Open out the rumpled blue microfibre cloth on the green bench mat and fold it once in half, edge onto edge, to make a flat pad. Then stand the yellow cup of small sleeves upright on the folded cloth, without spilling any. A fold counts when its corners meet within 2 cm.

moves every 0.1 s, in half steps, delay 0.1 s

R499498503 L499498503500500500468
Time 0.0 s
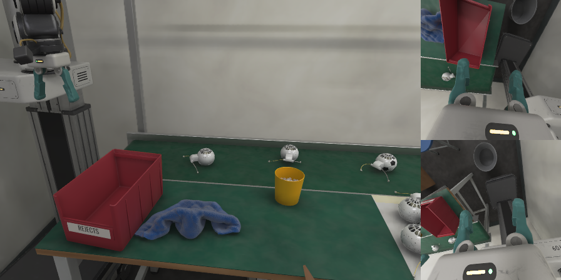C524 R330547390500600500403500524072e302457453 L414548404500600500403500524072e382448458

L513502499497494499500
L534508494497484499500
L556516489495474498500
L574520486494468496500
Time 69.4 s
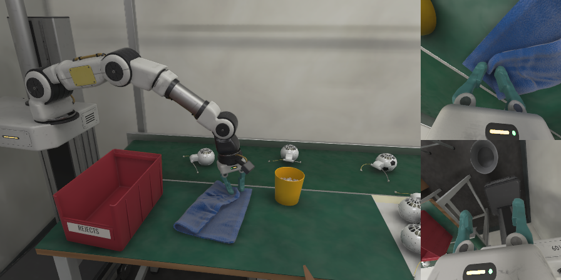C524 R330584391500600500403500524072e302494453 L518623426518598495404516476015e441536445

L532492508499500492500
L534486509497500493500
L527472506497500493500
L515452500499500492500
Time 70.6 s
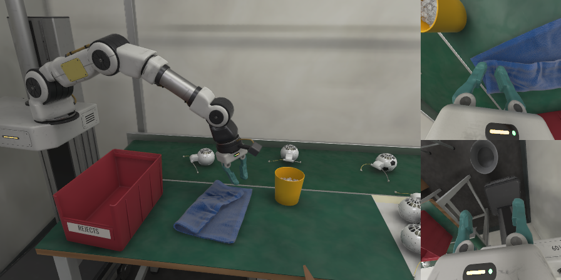C524 R330584391500600500403500524072e302494453 L519610419529596497420522444015e436527440

L470490470495462498500
L470492470496464500500
L469492468494464501500
L469494468493464499500
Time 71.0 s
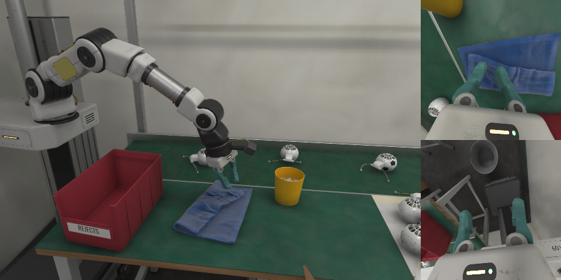C524 R330584391500600500403500524072e302494453 L513608412530595501438520424015e430524433

L469496468493464499500
L471498469493464499500
L471500467494462501500
L472502466493464499500
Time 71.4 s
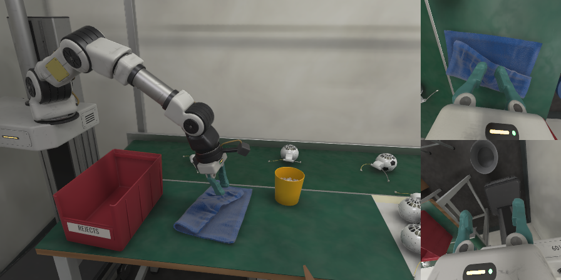C524 R330584391500600500403500524072e302494453 L507608405530595504461516410015e425523427

L472504466493464499500
L472508466493464499500
L472508466493464499500
L472508466492464497500
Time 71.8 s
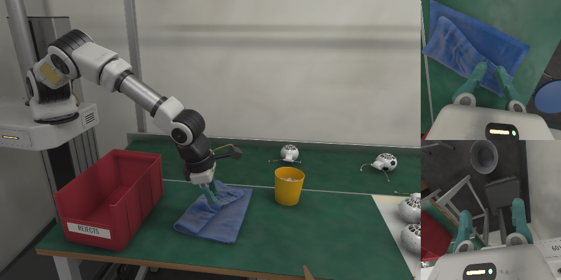C524 R330584391500600500403500524072e302494453 L501610397529595507486512402015e421525421

L472510466492464497500
L472510464493464499500
L474508465493464499500
L476508469493466499500
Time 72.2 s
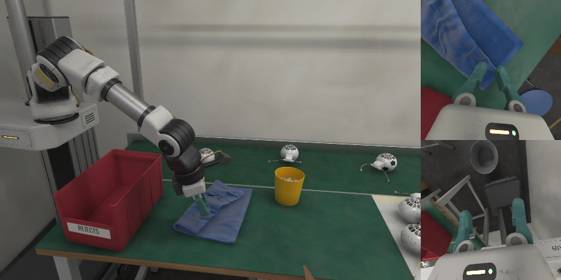C524 R330584391500600500403500524072e302494453 L496612389528595510513507401015e417528415

L479506476495474498500
L488502488497486499500
hold
L499498503
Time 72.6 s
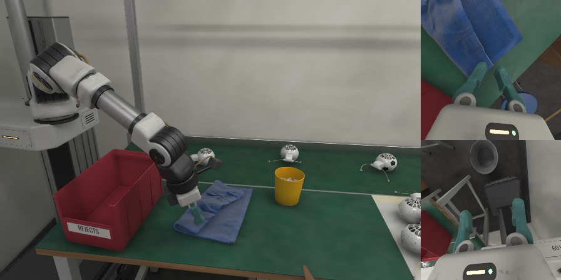C524 R330584390500600500403500524072e302494453 L493614385528595512528504404015e415531412

hold
L499504503498500501518
L497522503499498503500
L498536505498498505500
L497534503500498504500
